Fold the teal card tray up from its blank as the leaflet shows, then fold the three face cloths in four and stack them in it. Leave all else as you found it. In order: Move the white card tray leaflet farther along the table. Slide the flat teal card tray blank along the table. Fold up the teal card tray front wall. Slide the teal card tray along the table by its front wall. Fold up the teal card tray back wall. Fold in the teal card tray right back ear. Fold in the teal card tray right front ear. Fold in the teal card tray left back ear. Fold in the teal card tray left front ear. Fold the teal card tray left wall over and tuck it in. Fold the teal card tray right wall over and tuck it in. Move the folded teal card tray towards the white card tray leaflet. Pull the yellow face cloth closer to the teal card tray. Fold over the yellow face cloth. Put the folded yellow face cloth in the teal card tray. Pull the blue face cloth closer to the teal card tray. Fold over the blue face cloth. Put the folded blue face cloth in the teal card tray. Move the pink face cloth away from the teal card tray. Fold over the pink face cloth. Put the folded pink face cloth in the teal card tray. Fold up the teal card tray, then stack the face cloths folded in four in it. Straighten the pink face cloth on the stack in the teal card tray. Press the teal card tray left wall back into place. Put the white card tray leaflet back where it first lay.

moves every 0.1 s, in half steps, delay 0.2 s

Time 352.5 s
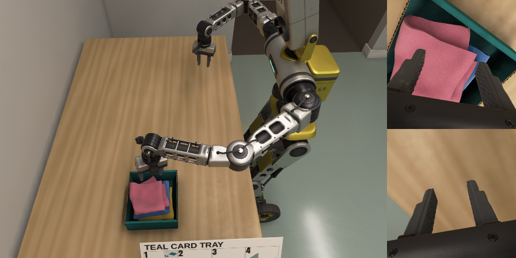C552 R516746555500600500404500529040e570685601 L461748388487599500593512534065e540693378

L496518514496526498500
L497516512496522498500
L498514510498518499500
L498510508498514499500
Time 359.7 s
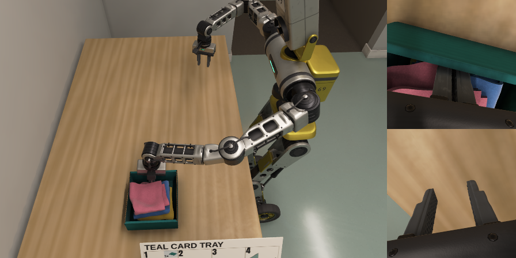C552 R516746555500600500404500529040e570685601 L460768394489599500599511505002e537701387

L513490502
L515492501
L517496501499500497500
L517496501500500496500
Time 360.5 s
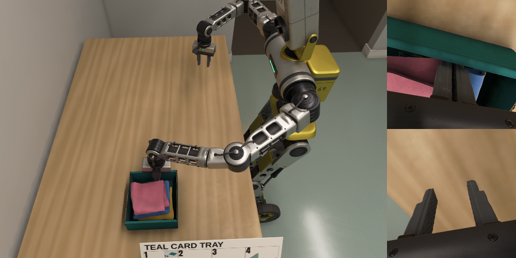C552 R516746555500600500404500529040e570685601 L466765394491600499599509505002e541700379

L517498501
L518498500
L515500501
L513500500
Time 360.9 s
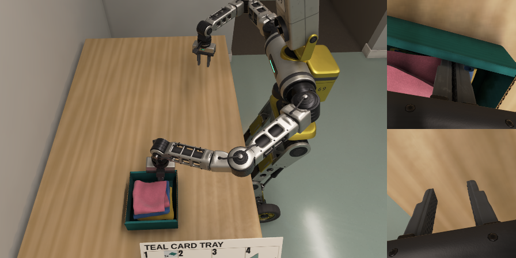C552 R516746555500600500404500529040e570685601 L470764394491600499599509505002e544700375

L509500500
L505500498
hold
hold
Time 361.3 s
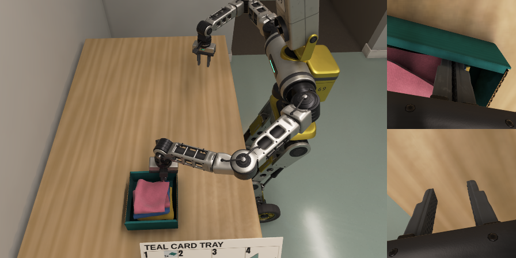C552 R516746555500600500404500529040e570685601 L472764394491600499599509505002e546700373

hold
L501492503500500500530
L502482505
L501472503
L500466500
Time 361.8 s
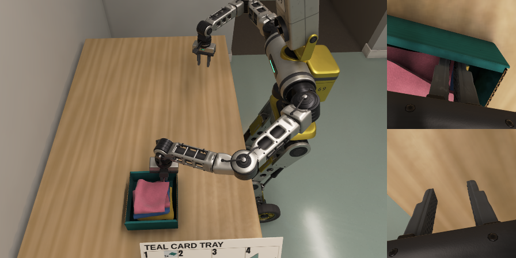C552 R516746555500600500404500529040e570685601 L473763395491600499599509506033e546699373

L498458495
L497454492
L499454488
L498456486502502501500
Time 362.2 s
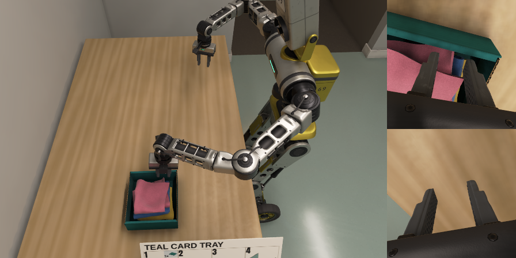C552 R516746555500600500404500529040e570685601 L472754394491600499599509506032e546696371

L494458480
L494462475499500502500e502478492
L495466469e505474489
L496468467501500503500e508482488
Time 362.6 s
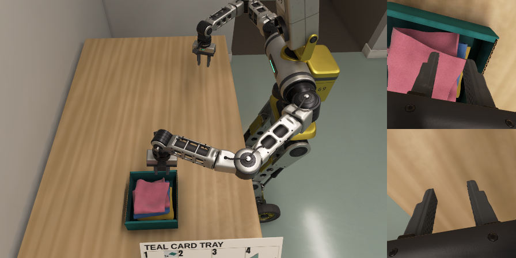C552 R516746555500600500404500529040e570685601 L472745390490600500599510505032e546692369

L495470464501500503500
L494474462
L493476459499500502500
L493478459498500504500
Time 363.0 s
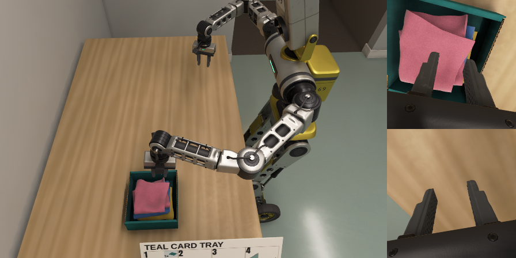C552 R516746555500600500404500529040e570685601 L471738383488599500599512505032e547688368

L494484462
L495488469
L495492478502500501500
L498494486
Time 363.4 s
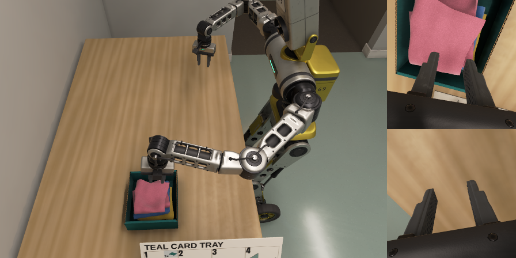C552 R516746555500600500404500529040e570685601 L469734374487599499599513505032e548686367

L500498491499500502500
hold
hold
hold
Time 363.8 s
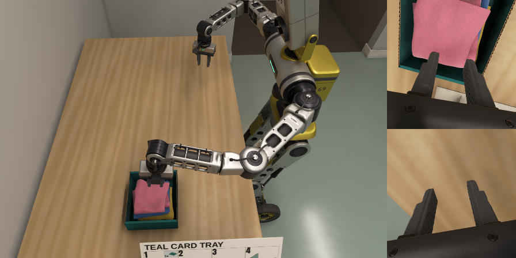C552 R516746555500600500404500529040e570685601 L469733371486599500599514505032e548686366

L499500497502494501491
L498502495504488502500
L498504490503484504500
L497504488504480506500
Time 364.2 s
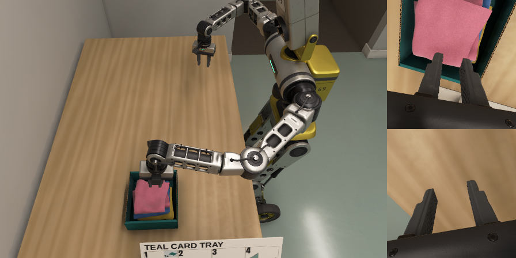C552 R516746555500600500404500529040e570685601 L469733371486599500599514508023e548686366

L495504487506476507500
L495506487506474505500
L494508484506472505500
L495508482506472507500
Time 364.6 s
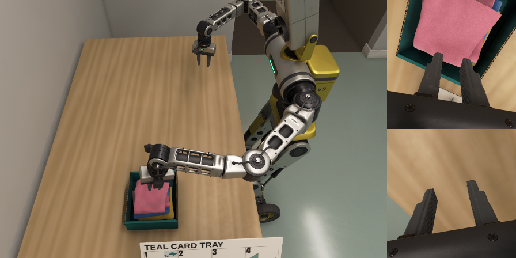C552 R516746555500600500404500529040e570685601 L468734368481598501595518527023e550687365

L497508483506472507500
L496508485506472507500
L494508484507472508500
L497508483507472508500
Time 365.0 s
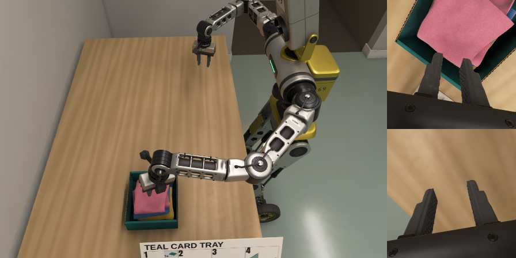C552 R516746555500600500404500529040e570685601 L467736364476597500585521548023e552689363

L497510483506472507500
L496510485506472507500
L496510485506472507500e508500493
L497510483508474506500
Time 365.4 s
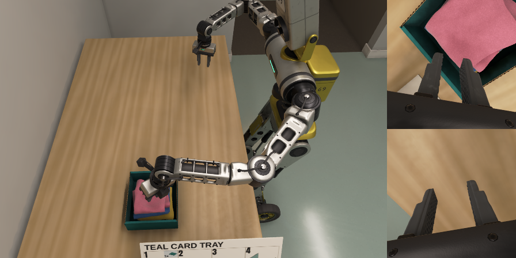C552 R516746555500600500404500529040e570685601 L466738360470595499571523566023e555691362

L496510485510474507500
L496512485510474507500
L496512485512474508500
L499514484512474508500
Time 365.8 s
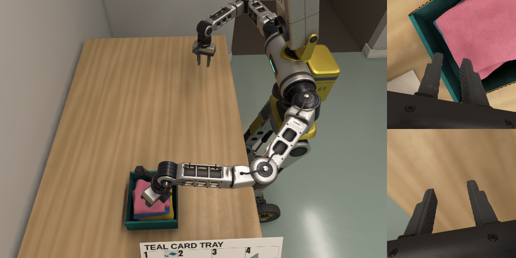C552 R516746555500600500404500529040e570684601 L465740357465594499555521581023e557691360

L496514485512474508500
L495514487512474508500
L496514485512474508500
L499516484512476508500
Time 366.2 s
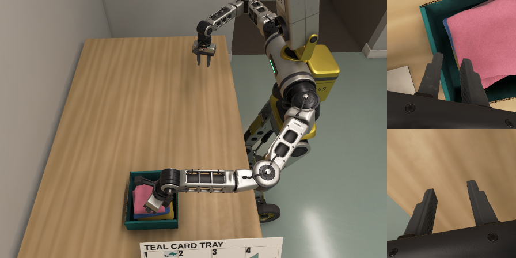C552 R516746555500600500404500529040e570684601 L465743353460592500536516592023e559694359

L499518484512476508500
L496518485510474507500
L496518485510474507500
L496518485512474508500
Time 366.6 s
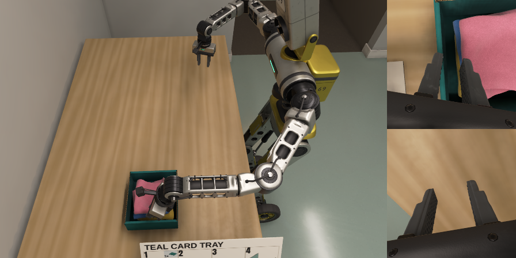C552 R516746555500600500404500529040e570684601 L464747350455589499516509598023e561696358

L498516486510478507500
L499514488508482506500
L499510493506486505500
L498506495503490504500
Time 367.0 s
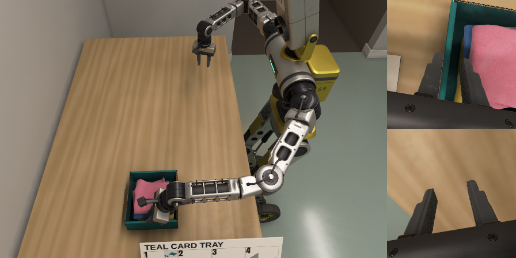C552 R516746555500600500404500529040e570684601 L464751347450587498499502600023e562698358

hold
hold
hold
L500510500500500500495
L500520500
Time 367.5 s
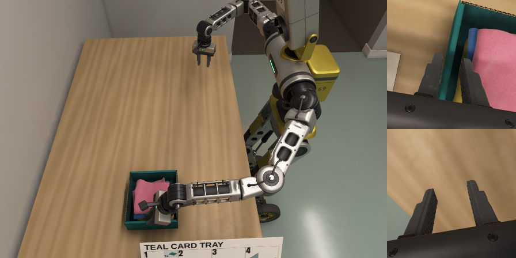C552 R516746555500600500404500529040e570684601 L463752346449586497494500600023e563699358

L498530499502502501500
L498538499
L498544499e494510508
L498542499
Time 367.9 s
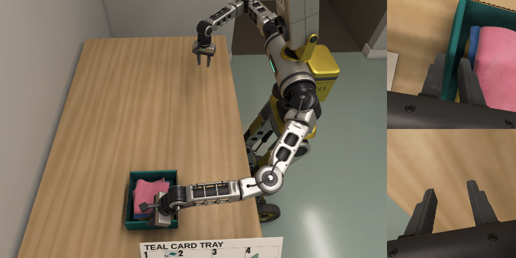C552 R516746555500600500404500529040e570684601 L463757346449586498495500600018e562701359

L497540501
L499542502
L498534499
L498522499
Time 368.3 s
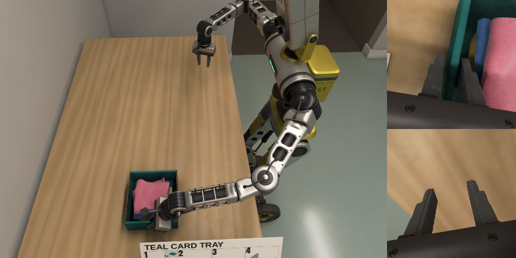C552 R516746555500600500404500529040e570685601 L463766346449586498495499600018e560704362

L500510500
L502504501
hold
hold
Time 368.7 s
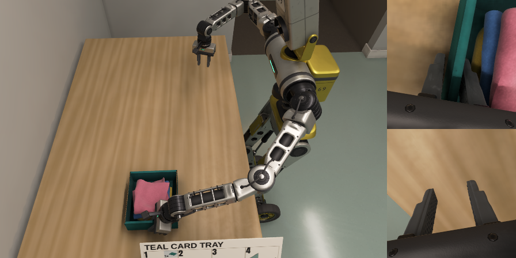C552 R516746555500600500404500529040e570685601 L463770346448586498495499600018e559706363

L500502500500500500497
hold
L499502502500500500497
L499504502
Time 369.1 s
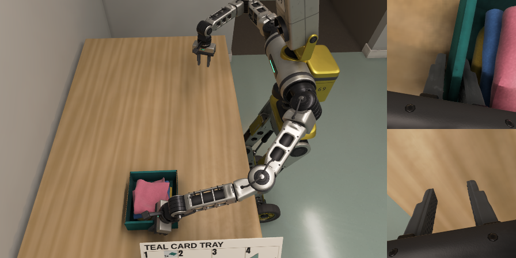C552 R516746555500600500404500529040e570685601 L463771346448586498495500600015e559706363

L500506500500500500497
L501506498
L501510498500500500497
L498512499
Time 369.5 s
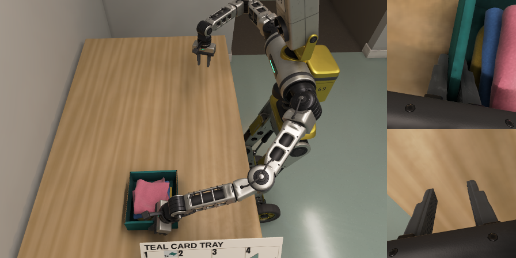C552 R516746555500600500404500529040e570685601 L463772346448586498495499600010e559706363

L500516500
L501520498
L501526498
L501530498
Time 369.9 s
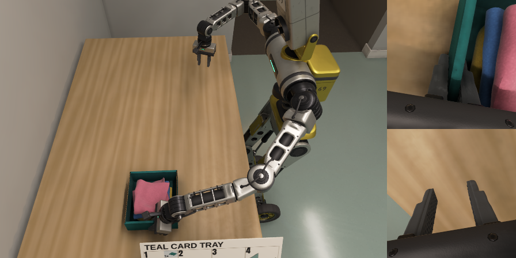C552 R516746555500600500404500529040e570685601 L463772346448585498495500600009e559707364

L502530496
L502530496
L502534496
L502536496
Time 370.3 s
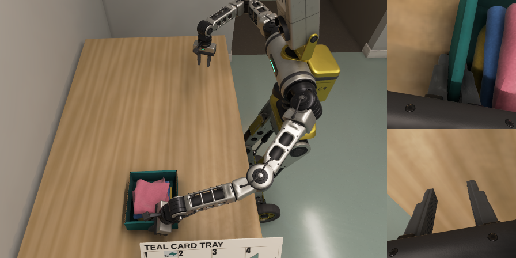C552 R516746555500600500404500529040e570685601 L462773346448585498495499600009e558707365

hold
hold
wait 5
L501536494
L501540494
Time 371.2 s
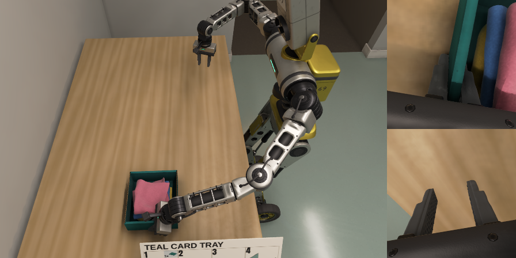C552 R516746555500600500404500529040e570685601 L462773346448585498495499600009e558707365

L501542494
L502546492
hold
L502548492
